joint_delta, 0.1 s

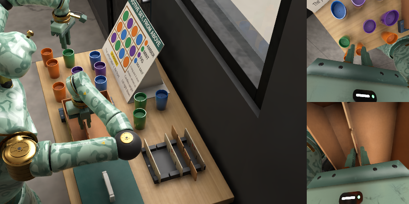R joints 115 23 -81 127 -125 120 -18, 424 -53 46, 0 0 -100, 99 -15 0, 16. L joints 147 62 -96 117 161 -129 55, 488 285 170, -1 0 -100, -75 -66 1, 20. Torso joints 78. Base. Camera 132 -1102 1258, 34 61 -71, 88 -47 2

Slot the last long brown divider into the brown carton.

R521498517495522514493500 L500501500501500500500500
